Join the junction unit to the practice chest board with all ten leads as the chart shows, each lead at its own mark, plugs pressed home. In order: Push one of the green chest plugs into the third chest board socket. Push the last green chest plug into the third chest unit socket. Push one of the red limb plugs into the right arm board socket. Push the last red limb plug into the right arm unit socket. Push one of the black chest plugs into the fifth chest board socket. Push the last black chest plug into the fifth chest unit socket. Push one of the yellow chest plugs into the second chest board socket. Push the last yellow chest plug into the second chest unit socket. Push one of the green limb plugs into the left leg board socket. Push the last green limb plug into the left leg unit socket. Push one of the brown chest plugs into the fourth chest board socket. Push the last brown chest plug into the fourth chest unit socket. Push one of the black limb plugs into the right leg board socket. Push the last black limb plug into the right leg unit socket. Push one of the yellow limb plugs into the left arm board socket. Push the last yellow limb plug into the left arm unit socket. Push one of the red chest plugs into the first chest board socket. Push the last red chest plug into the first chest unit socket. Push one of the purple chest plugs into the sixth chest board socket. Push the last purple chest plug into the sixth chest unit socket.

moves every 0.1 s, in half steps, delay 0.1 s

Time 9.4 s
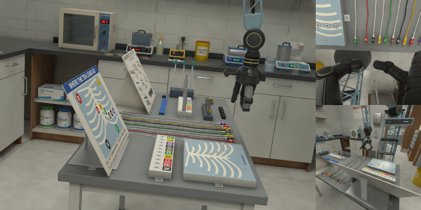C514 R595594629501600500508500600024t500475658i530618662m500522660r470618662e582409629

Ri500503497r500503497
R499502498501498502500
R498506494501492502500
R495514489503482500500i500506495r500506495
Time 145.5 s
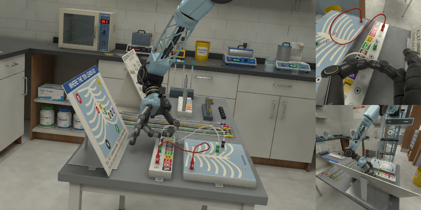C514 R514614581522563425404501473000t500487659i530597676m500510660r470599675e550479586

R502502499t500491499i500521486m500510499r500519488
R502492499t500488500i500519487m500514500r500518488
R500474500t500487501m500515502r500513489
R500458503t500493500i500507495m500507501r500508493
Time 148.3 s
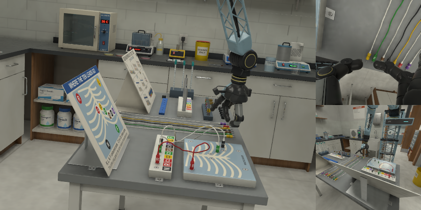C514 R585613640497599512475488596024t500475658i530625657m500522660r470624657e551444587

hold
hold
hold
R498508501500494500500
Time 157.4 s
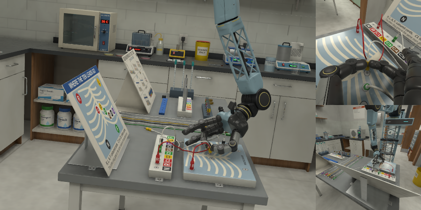C514 R555616567437555445429487569002t500485658i530594676m500510661r470594676e554471602

R515502517
R516502518t500519488m500471478
R516504518
R515506517
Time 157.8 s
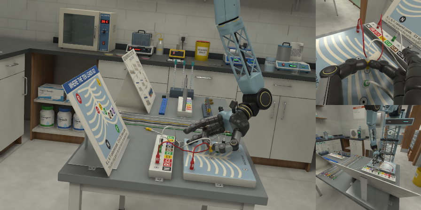C514 R557615569437554445429487569002t500485659i530594676m500510662r470594676e555471603

R515506517
hold
hold
hold
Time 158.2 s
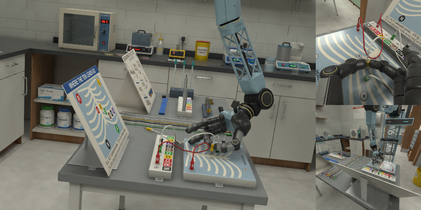C514 R559615571437554445429487569003t500485659i530594676m500511662r470594676e555472605

hold
hold
hold
R501504502
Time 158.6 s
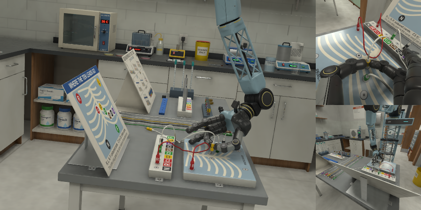C514 R559615571437554445429487569003t500485659i530594676m500511662r470594676e555472605

R499504498
R499508498
R500510500
R500512503
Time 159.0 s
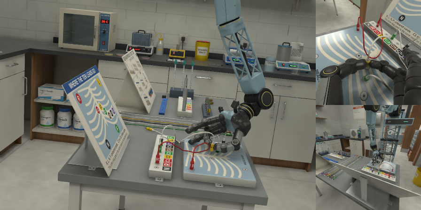C514 R558616570437554445429487569003t500485659i530594676m500511662r470594676e555472604

R499512506
R499514506
R498516507
R498514507498502497500
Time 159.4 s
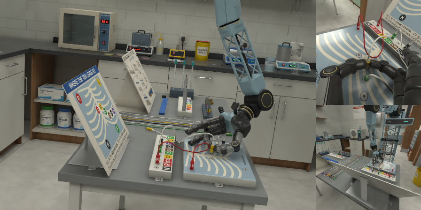C514 R558617570436554445429486569003t500485659i530594676m500511662r470595676e555473604

hold
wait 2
Rt500518488i500503499m500473480r500501500
Rt500509493i500514492m500486489r500512495
Rt500498498i500521487m500502496r500524486
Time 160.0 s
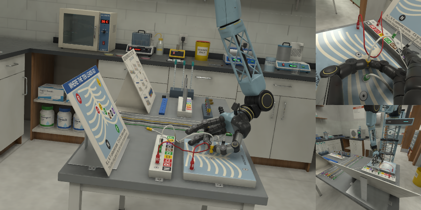C514 R558617571436554446429484568003t500485659i530595676m500511662r470594676e555474604

Rt500494499i500524484m500508498r500526484
Ri500518488m500509499r500520485
Rt500495500i500511492m500507501r500513490
R500500500t500498500m500502501r500510491
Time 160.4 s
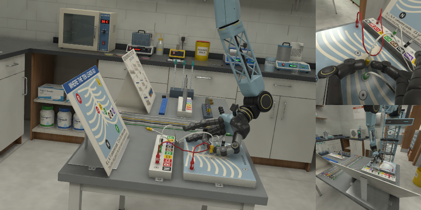C514 R558619571436555446429486569013t500481658i530620660m500517659r470620661e555474605

Rr500507493
R500500500r500504496
hold
Rt500501500r500500501
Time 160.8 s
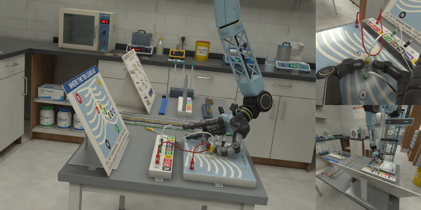C514 R558619571437555446429487569017t500479658i530625657m500519660r470629652e556474605

Rr500498503
R499494498500500497500r500496504
R498484497504500492500r500496504
R496474495507502490500r500497503
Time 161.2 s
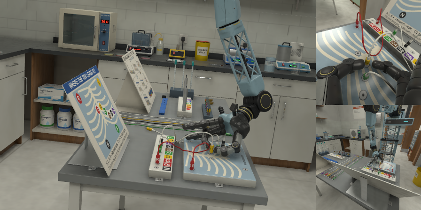C514 R558618571437556446429488569016t500479658i530625657m500519660r470628654e555474605

R496470495509502489500e486444468
R498476497507502490500e488452469
R499488498502500493500e493474480
hold
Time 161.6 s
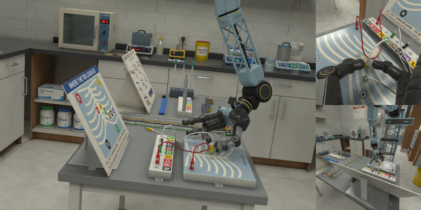C514 R558613571441563449429489570016t500479658i530625657m500519660r470625656e553463599

R500498500
hold
Rt500502500m500498500
Rt500505500m500495500
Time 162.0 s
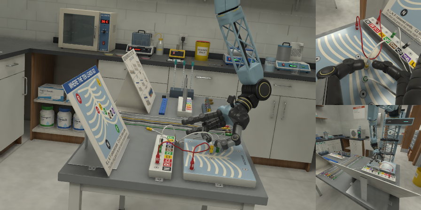C514 R557613571442563449429490569016t500479658i530625657m500519660r470625657e553462598

Rm500495500
Rt500504500m500495500
Rt500504500m500495500
Rm500495500
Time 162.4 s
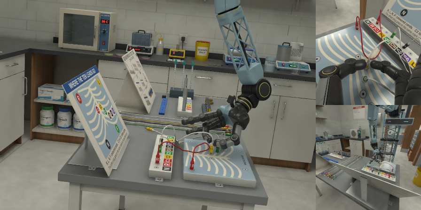C514 R557613571442563449429490569007t500484658i530625657m500514660r470625657e553462598

Rt500504500m500495500
Rt500502498i500499501m500495497r500499501
Rt500510494i500496503m500484490r500495504
Rt500516489i500493506m500475482r500493506
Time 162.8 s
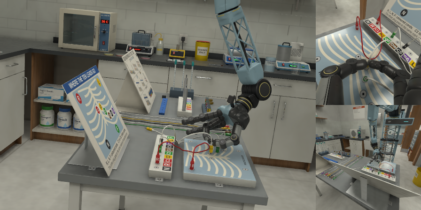C514 R558613571442563449429490569002t500486659i530625657m500510661r470625657e553462598

R500502500t500518488i500492506m500473480r500493506
R498506501i500492506r500492506
R497510500t500514492i500492506m500479486r500492506
R499512498t500513492i500492505m500480487r500492506
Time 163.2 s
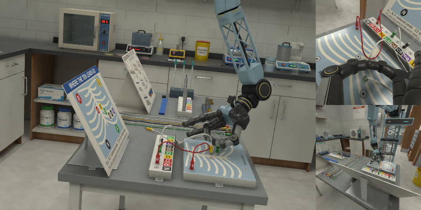C514 R558613571442563449429490570000t500489656i530616664m500505657r470617664e553463599

R498514497t500511494i500492505m500483490r500492505
R495514496t500509496i500492505m500486493r500493504
R492510496t500508497i500494504m500488494r500497502
R494510495t500508496i500497502m500487493r500497501
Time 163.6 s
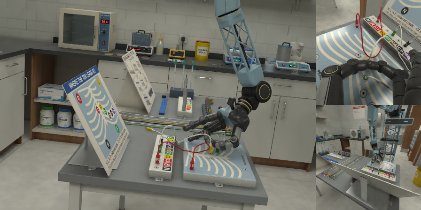C514 R558615571442563449429490570000t500489656i530607670m500506657r470606670e553465599

R495508496t500509496m500486492r500498501
R495510496m500485492
R496508498
Rt500510495m500484491r500499500
